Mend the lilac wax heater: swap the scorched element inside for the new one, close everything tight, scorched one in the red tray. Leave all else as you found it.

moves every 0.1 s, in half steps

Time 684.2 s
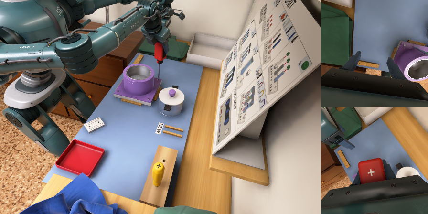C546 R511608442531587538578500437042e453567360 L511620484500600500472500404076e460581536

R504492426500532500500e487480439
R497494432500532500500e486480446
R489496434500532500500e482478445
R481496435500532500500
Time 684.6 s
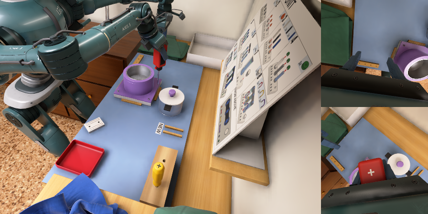C546 R510607427539587530560500420042e450563348 L511619484500600500472500404076e460581536

R475498436500534500500
R470500440500534500500
R466502445501532502500
R471512456501524502500
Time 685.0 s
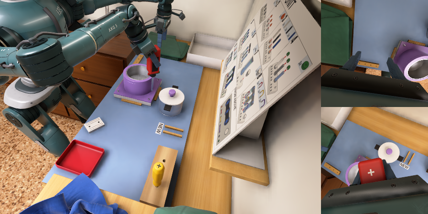C546 R503607414545587519539500408042e445559337 L511619484500600500472500404076e460581536

R480522468500516500500
R491518484500508500500
hold
hold
hold
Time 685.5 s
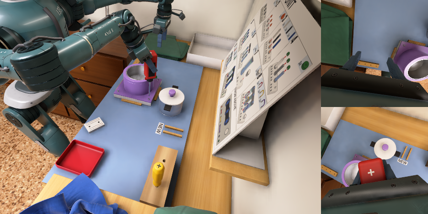C546 R501610411546587517534500406042e444560334 L511619484500600500472500404076e460581536

R496508501
R494518500e500500500
R496522499
R500516500
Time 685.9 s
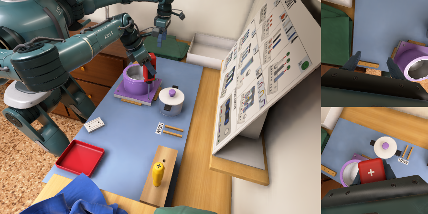C546 R501614411546587517534500406042e444561334 L511619484500600500472500404076e460581536

R502518501
R504518501
R502516499
hold
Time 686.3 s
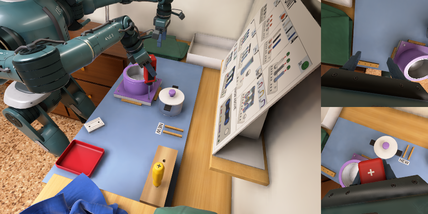C546 R501615411546587517534500406042e445562334 L511619484500600500472500404076e460581536

hold
hold
hold
hold
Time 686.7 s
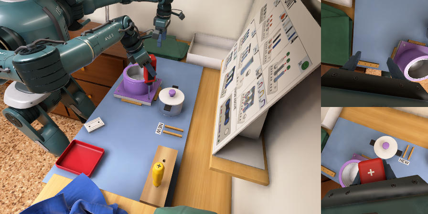C546 R501615411546587517534500406042e445562334 L511619484500600500472500404076e460581536

R502518499
hold
hold
hold
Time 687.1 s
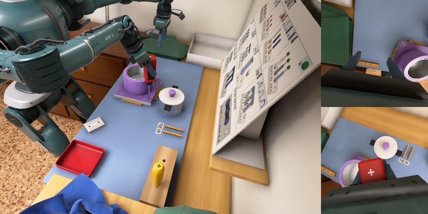C546 R501615411546587517534500406042e445562334 L511619484500600500472500404076e460581536

hold
hold
hold
hold
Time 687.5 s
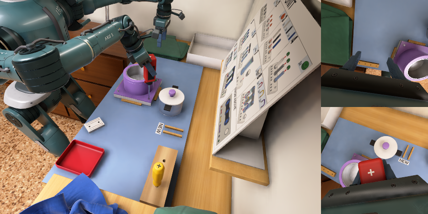C546 R501615411546587517534500406042e445562334 L511619484500600500472500404076e460581536

hold
hold
R502520501
R502518501
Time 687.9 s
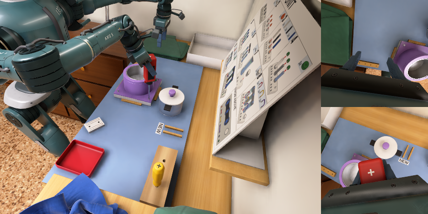C546 R501614411546587517534500406042e445561334 L511619484500600500472500404076e460581536

hold
R502518501
hold
hold
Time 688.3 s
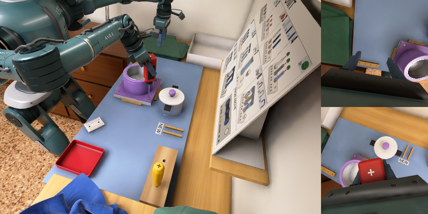C546 R501614411546587517534500406042e445561334 L511619484500600500472500404076e460581536

hold
hold
R502518501
hold
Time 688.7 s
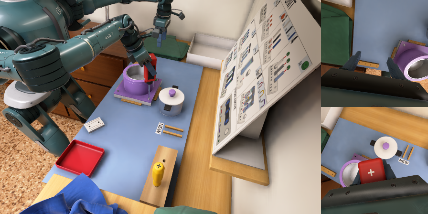C546 R501614412546587517534500406042e445561334 L511619484500600500472500404076e460581536

hold
hold
hold
hold
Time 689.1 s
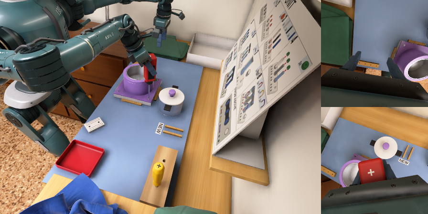C546 R501614412546587517534500406042e445561334 L511619484500600500472500404076e460581536

hold
hold
hold
R500508500 L484510467500504500474
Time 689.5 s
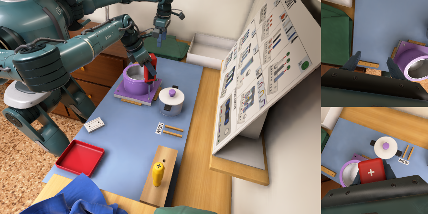C546 R501614412546587517534500406042e445561334 L511619484500600500472500404076e460581536

R498496499 L466518433500510500500
R498476499 L458520419500514500500
R500458492500502500500 L458518420500514500500
R509458458500510500500 L456518421500512500500
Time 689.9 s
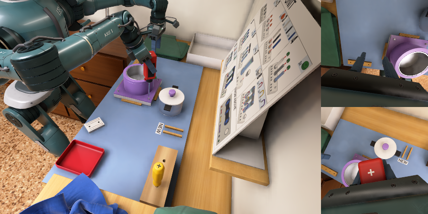C546 R501610411546587517533500406042e444559334 L503623468501600500463500407050e465583531

R516474418500518500500e471486456 L456520421498512501500
R519482399500522500500e464490448 L458520419499514502500e531504458
R518482397500522500500e465496450 L460516426501512502500
R521480398500522500500e466500454 L475510455500508500500
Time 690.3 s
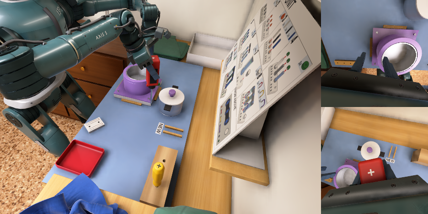C546 R505605391548587510519500402042e437558324 L494627452500600500455500411050e472584522

R521480398500522500500e467502458 L491504484
R517482401498520501500e466498462
R517482399498520501500e467498466
R519482399500522500500e470502469
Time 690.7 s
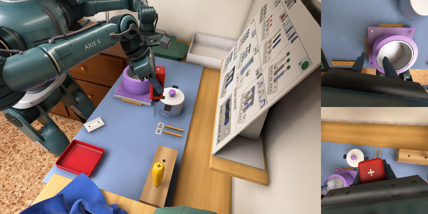C546 R509601369549587502504500400042e430558315 L492628449500600500454500411050e473584521

R519482399500522500500e471502473
R519482399499522498500e474502476
R517482399499522498500e477502479
R517482399500522500500e481500485
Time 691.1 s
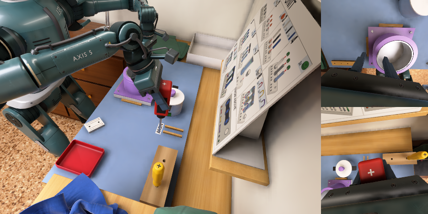C546 R513598347549587494487500401042e424559310 L492628449500600500454500411050e473584521

R517484401500522500500e487500489
R515494415498518501500e489504491
R512506432498514501500e494506493
R507508460500508500500
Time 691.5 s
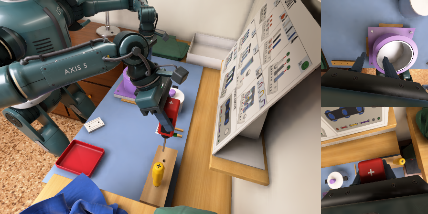C546 R516597329547587487474500404042e422559308 L492628449500600500454500411050e473584521

R502502487499504498500
hold
R499496502500500500500
hold
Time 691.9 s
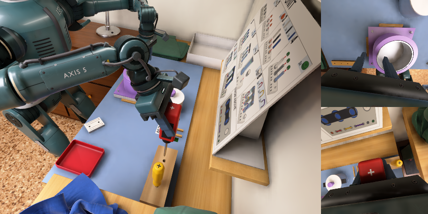C546 R517597327547587486472500404042e421560307 L492628450500600500454500411050e473584521

R499498502
R499502502
R501516502
R501534502
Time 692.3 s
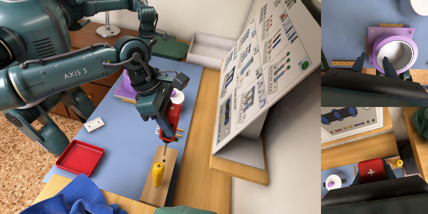C546 R517599327547587486472500404042e422560307 L492628450500600500454500411050e473584521

R500542500
R500542500
R500548500
R500556500
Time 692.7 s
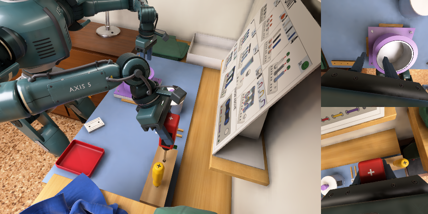C546 R517607327548587486472500404042e422564306 L492628450500600500454500411050e473584521

R498574501e501522496
R501598498
R503604497
hold
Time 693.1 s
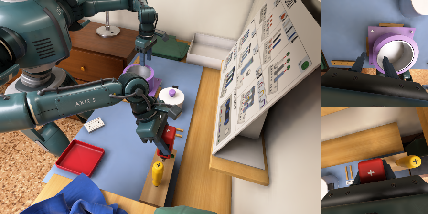C546 R516620327547587486472500404042e422569305 L492628450500600500454500411050e473585521

hold
hold
L502502499
hold
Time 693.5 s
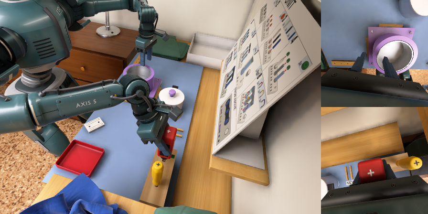C546 R517621327547587487472500404042e422569305 L493628450500600500454500411050e473584521

R500494500
hold
hold
hold
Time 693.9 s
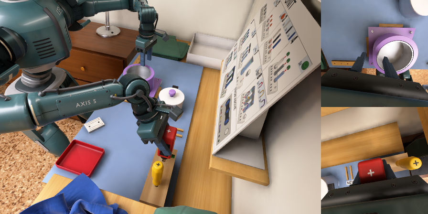C546 R517621327547587487472500404042e422569305 L493628450500600500454500411050e473584521

R501498498499500498528
hold
hold
hold
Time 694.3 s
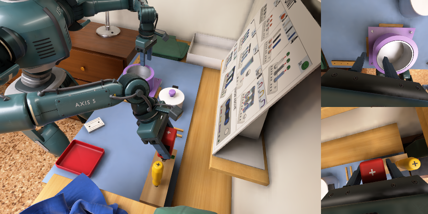C546 R517620327547587486472500404069e422569305 L492628450500600500454500411050e473584521

hold
hold
R488482503
R467444509
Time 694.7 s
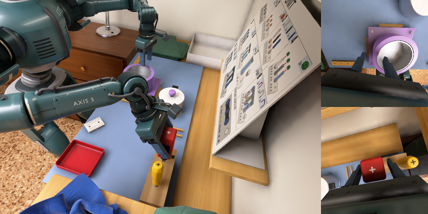C546 R516619327547587486472500404070e421568305 L493628450500600500454500411050e473584521

R454414513
R450408514
R451422531502500506506e479460498
R450442556504500513500e497458511
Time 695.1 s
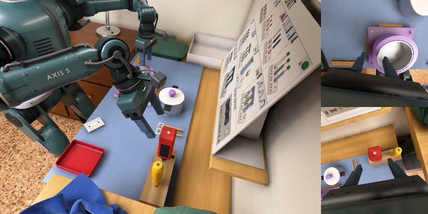C546 R504599333545588487472500404076e415561303 L492628449500600500454500411050e473584521

R450464579506500521500
R452484593508500527500
R456494600508500529500
R455494603508500529500
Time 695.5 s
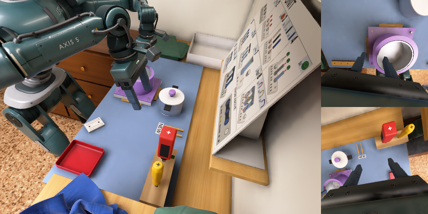C546 R494595353527596492472500404076e421555309 L492628450500600500454500411050e473584521

R454492601508500527500e540476545
R454492601508498527500e539476549
R454494601508498529500e540482551
R454494601510500528500e540488553
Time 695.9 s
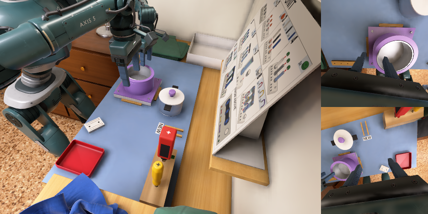C546 R484594375507600498473500404076e430550319 L492628450500600500454500411050e473584521

R466492576508500521500
R483496536503500512500
R496500507
hold
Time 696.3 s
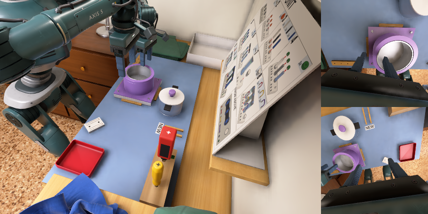C546 R480593383499600500472500404076e434549325 L492628450500600500454500411050e473584521

hold
hold
hold
R500502500
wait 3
B500499500
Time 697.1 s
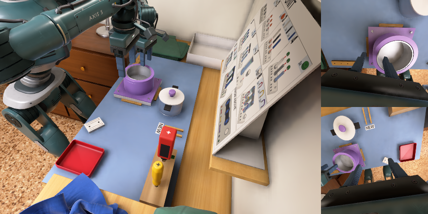C546 R480593383500600500472500404076e434549325 L492628450500600500454500411050e473584521

B500495500
B500491500
B500486500
B499481500
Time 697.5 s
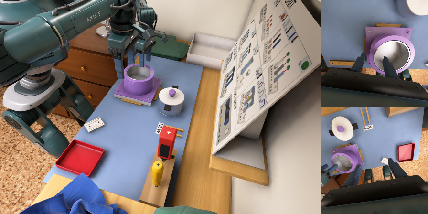C546 R480593380500600500472500404076e433549322 L492628447500600500454500411050e472584518

B499477500
B499473499
B500470499
B500467500
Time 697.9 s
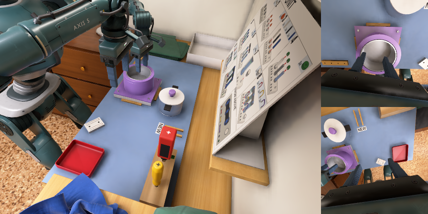C546 R476593368500600500472500404076e429549311 L488628435500600500453500412050e469584507

B499465500
B499464500
B499464499
B499463499
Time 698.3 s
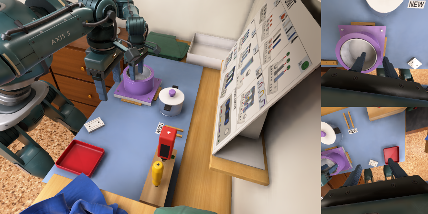C546 R471593353500600500472500404076e424549296 L483628420500600500453500412050e464584492

B499463500
B499464500
B499466500
B500469500
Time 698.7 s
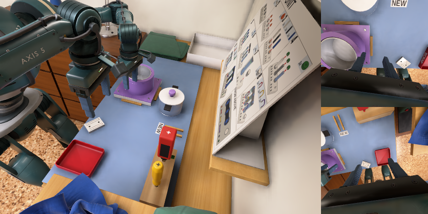C546 R466593338500600500472500404076e420549281 L479628405500600500453500412050e459584477

B500472500
B499475499
B499478499
B500483500
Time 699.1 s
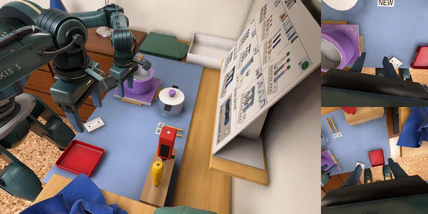C546 R463593328500600500472500404076e416549270 L476628395500600500453500412050e456584466

B500488500
B500492500
hold
R500500500
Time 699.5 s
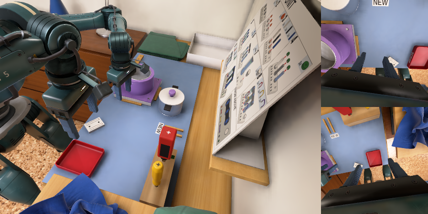C546 R462593323500600500472500404076e415549266 L474628390500600500453500412050e455584462

hold
hold
hold
L487514533500494500470
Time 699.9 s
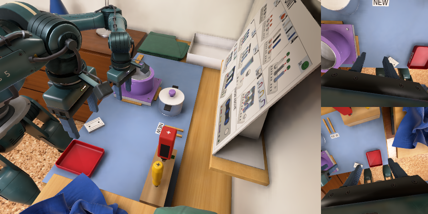C546 R462593324500600500472500404076e415549266 L474628391500600500453500412050e455584462

L474530566500488500500
L467536580500486500500
L466536577500486500500
L468536576500486500500
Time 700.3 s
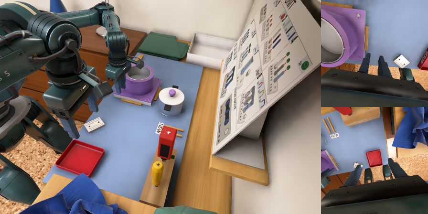C546 R462593324500600500472500404076e415549266 L468635406500600500462500408020e443586476

L468536576500486500500
L472534569500488500500
L476534555502490499500
L486528531502494499500
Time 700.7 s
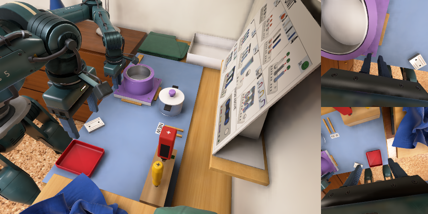C546 R462593324500600500472500404076e415549266 L462643420500600500471500404020e428585487

L496522509
L501512502
hold
hold
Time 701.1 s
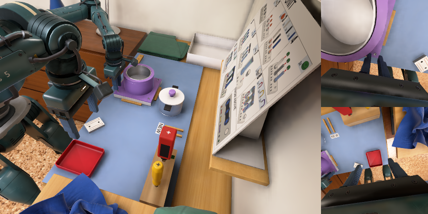C546 R462593324500600500472500404076e415549266 L461646422501600500472500404020e426585488

hold
L501514498
L503528495
L503530495
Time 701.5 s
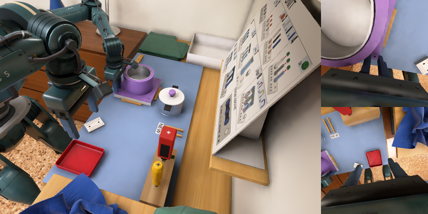C546 R462593324500600500472500404076e415549266 L462649421500600500471500404020e427585487

L501522498
L500512500
hold
hold
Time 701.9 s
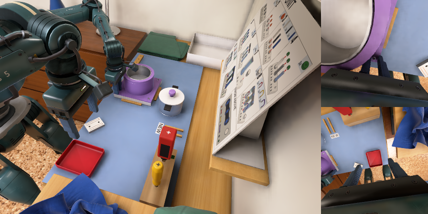C546 R462593324500600500472500404076e415549266 L462652421500600500472500404020e428586487

L500500500500500500480
hold
hold
hold
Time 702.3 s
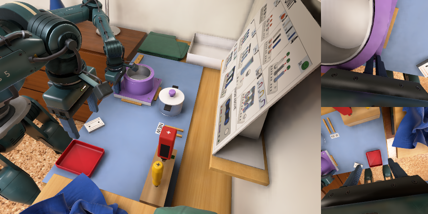C546 R462593324500600500472500404076e415549266 L462652421500600500472500404008e428586487

L500498500
L500488500
L500480500
L500486500
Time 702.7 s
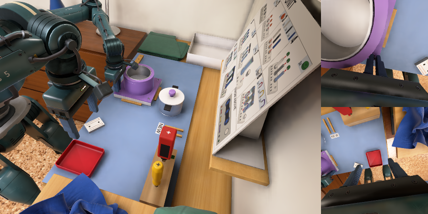C546 R462593324500600500472500404076e415549266 L462649421500600500472500404008e427586487

hold
hold
L498486521
L493472548
